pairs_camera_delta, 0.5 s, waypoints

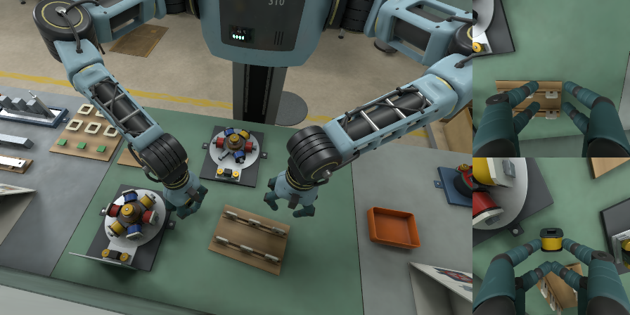R -121 124 622, 8 58 81, 60 -68 42, 27, tips 18 -21 130, 19 23 131, -19 5 125, -19 -5 125. L 123 110 559, 0 53 85, 95 28 -17, 36, tips 18 26 131, 19 -26 131, -19 -26 131, -19 26 131. Base. Camera 647, 0 -53 -85

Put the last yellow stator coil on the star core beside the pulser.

R: position x=+28 y=-78 z=+10 rotation rx=+0.6 ry=+31.7 rz=+48.5 grip=-15 thumb thumb_x=+0 thumb_y=+23 thumb_z=-9 index index_x=+0 index_y=-35 index_z=-17 middle middle_x=+0 middle_y=-16 middle_z=-9 ring ring_x=+0 ring_y=+16 ring_z=-9 | L: position x=+0 y=+0 z=+0 rotation rx=+0.0 ry=+0.0 rz=+0.0 grip=-1 thumb thumb_x=+0 thumb_y=+0 thumb_z=+0 index index_x=+0 index_y=+0 index_z=+0 middle middle_x=+0 middle_y=+0 middle_z=+0 ring ring_x=+0 ring_y=+0 ring_z=+0 | base forward=+0 left=+0 turn_left=+0.0
